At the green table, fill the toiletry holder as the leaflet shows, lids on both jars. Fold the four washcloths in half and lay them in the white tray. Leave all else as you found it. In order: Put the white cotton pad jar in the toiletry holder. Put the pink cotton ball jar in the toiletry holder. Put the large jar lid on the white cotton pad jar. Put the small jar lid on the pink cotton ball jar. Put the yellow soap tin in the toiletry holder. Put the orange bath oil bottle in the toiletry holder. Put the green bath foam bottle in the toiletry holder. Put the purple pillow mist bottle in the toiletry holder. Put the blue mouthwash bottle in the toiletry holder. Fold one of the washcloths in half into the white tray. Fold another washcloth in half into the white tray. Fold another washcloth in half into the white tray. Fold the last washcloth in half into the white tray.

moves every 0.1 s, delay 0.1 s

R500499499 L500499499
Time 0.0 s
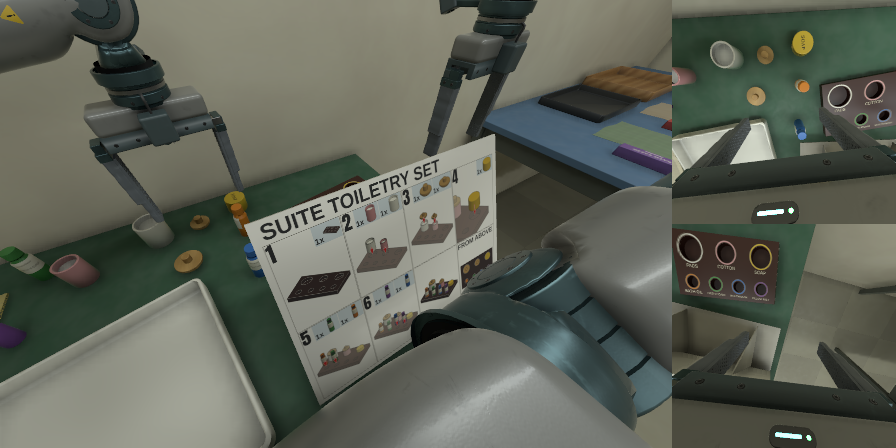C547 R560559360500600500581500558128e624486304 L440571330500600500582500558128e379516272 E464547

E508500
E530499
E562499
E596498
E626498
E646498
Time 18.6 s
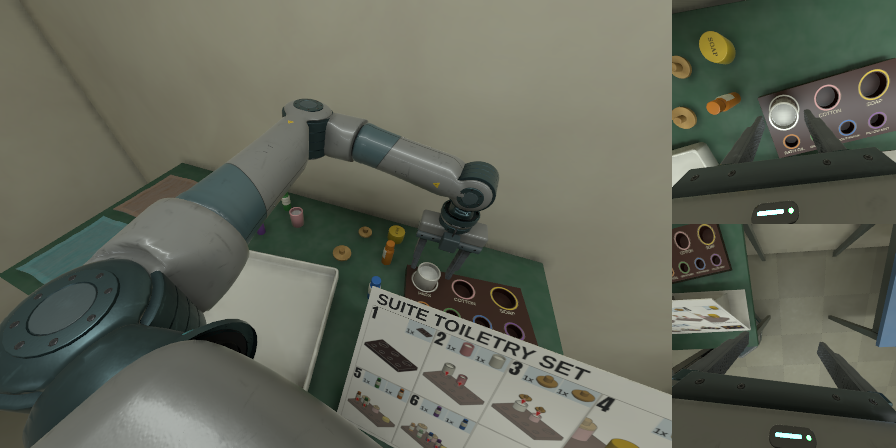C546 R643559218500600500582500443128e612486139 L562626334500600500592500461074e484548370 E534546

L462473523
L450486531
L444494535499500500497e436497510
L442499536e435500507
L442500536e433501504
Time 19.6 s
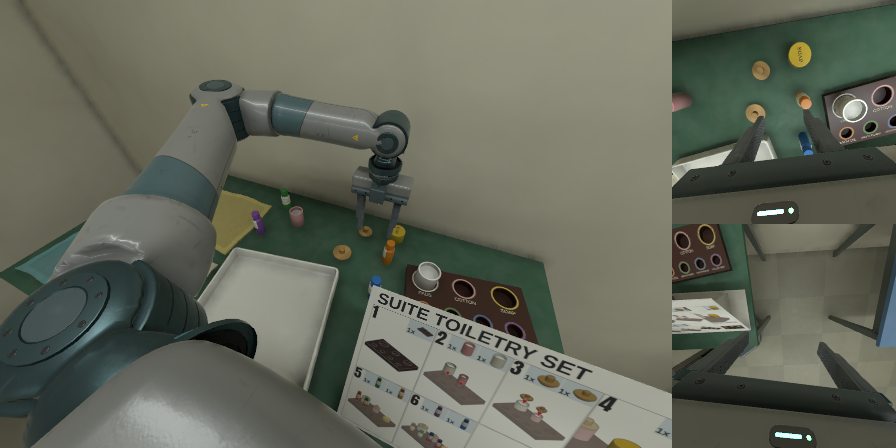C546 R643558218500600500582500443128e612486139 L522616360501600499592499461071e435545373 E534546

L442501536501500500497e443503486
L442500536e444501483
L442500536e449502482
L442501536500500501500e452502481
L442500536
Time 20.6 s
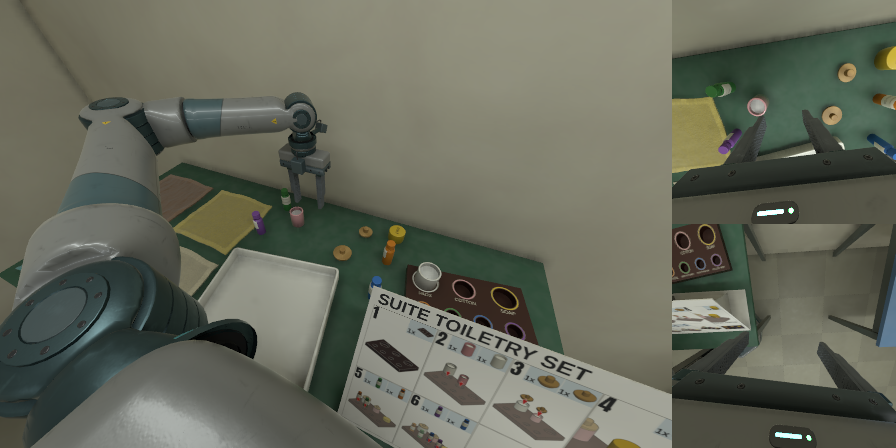C546 R644559218500600500582500443128e613486139 L475619391500600499592499461068e396549358 E534546

L472529517
L485530509
L493525504
L498515501
hold
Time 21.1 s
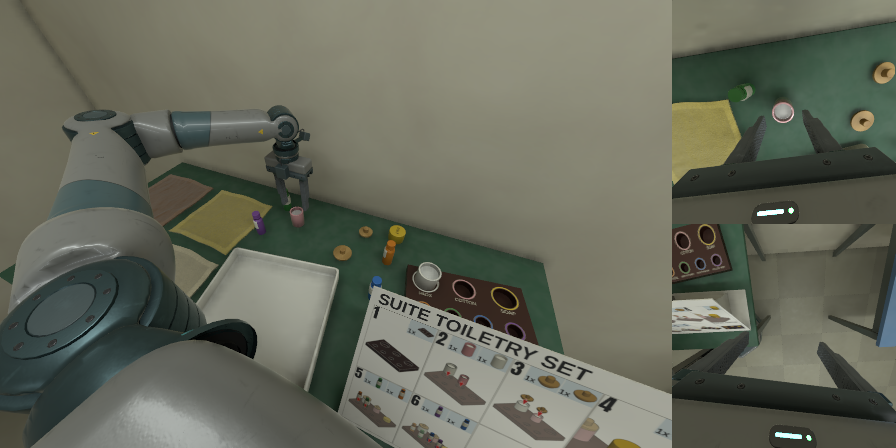C546 R644559218500600500582500443128e613486139 L467629396500600499592500461068e393552356 E534546

hold
hold
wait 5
L500504498500500500497
L500511498500500500494
L500520498e502501502
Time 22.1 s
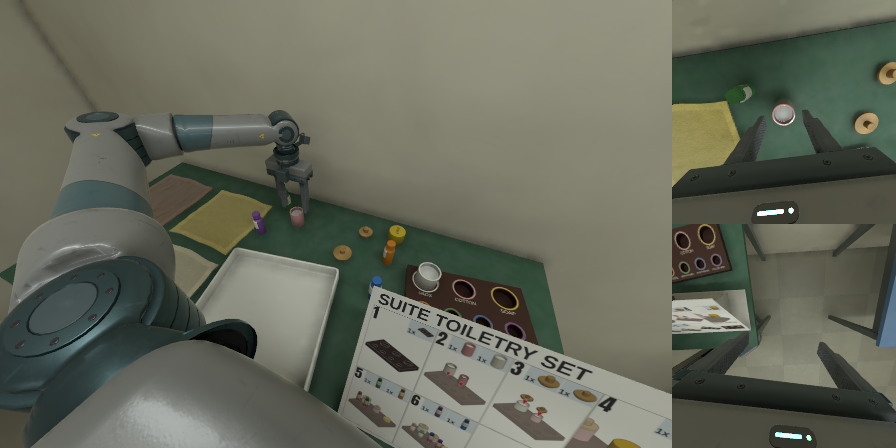C546 R644559218500600500582500443128e613486139 L468631396500600500592500461062e393553356 E534546

L500525499e503503502
L500524499
L500519499501499499500
L500511499
hold
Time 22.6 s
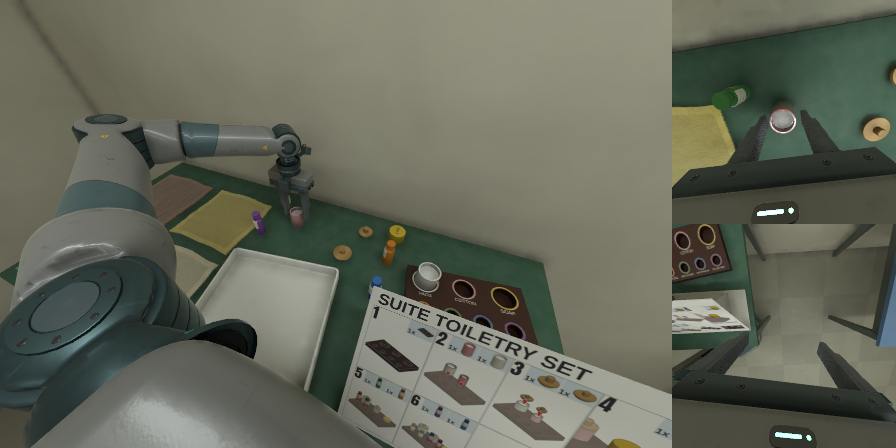C546 R644559218500600500582500443128e613486139 L468640396500600500592500461062e394554356 E534546

L499501499500500500500
L499500499500500500494
hold
L500499499500500500494
hold
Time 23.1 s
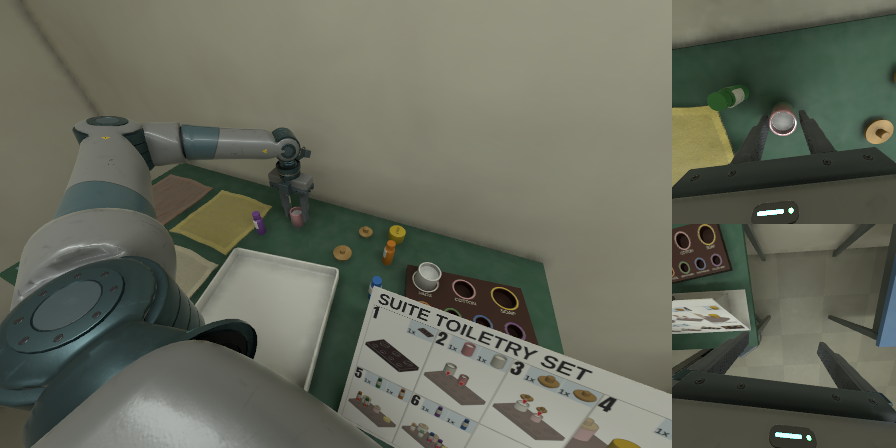C546 R644559218500600500582500443128e613486139 L468641396501600500592499462050e394555356 E534546

L500498499500500500494
hold
L500499500500500500494
hold
hold
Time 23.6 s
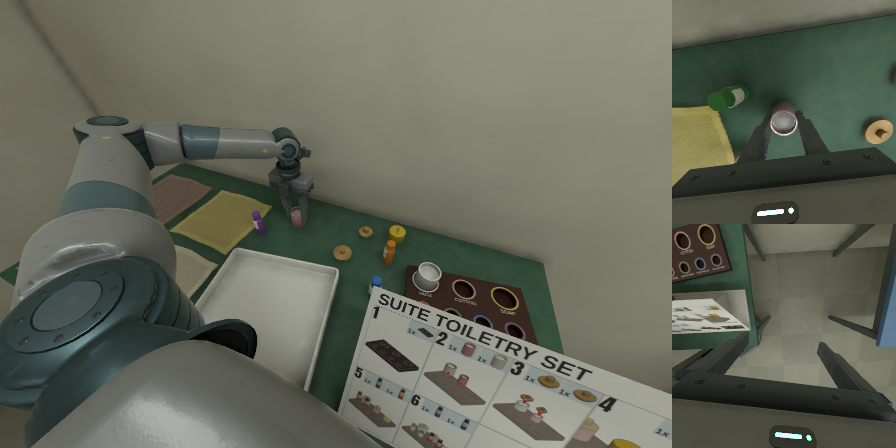C546 R644559218500600500582500443128e613486139 L468641396500600500592500462045e394555356 E534546

hold
L500491498
L500482498
L501468497
L503457497
L508447494
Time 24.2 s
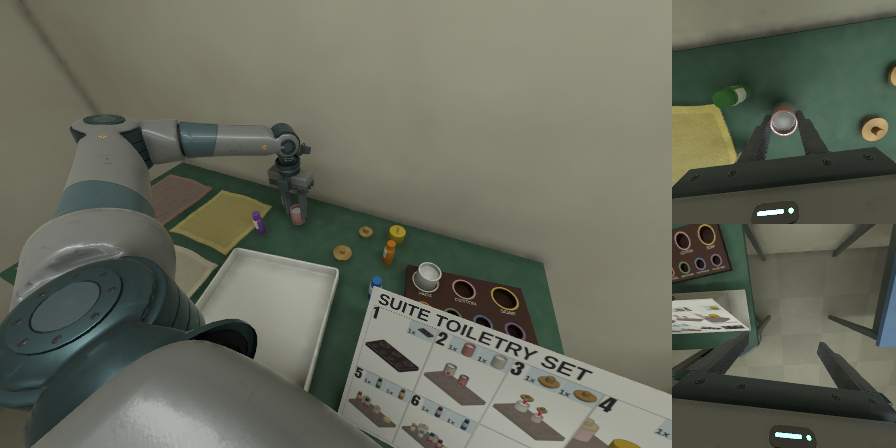C546 R644559218500600500582500443128e613486139 L468635395501600500592500462045e393553356 E534546

L515443490
L527449482
L539460476e524486515
L549475470e532487519
L555486468
